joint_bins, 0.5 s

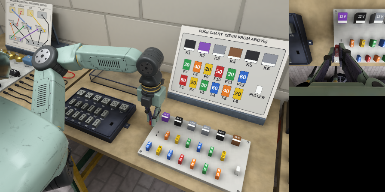R joints -43 112 70 120 61 94 -83, 568 -149 83, 0 0 -100, 1 -100 0, 11. Torso joints 585. Base. Camera 80 -411 675, 65 39 -65, 47 -88 -5

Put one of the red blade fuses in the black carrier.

62 108 94 148 120 156 164 1 128 128 128 128
